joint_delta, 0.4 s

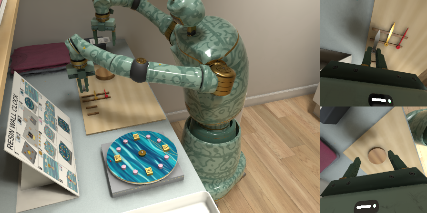R joints 145 62 -102 108 -115 129 -66, 502 -321 163, 1 0 -100, -92 40 -1, 80. L joints 119 -11 -85 37 134 -123 2, 652 -40 85, 0 1 -100, -100 -1 0, 14. Torso joints 128. Base. Camera 676 1110 820, -25 -76 -60, -95 31 1

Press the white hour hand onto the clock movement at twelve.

L539671468748579496725486 B500500500
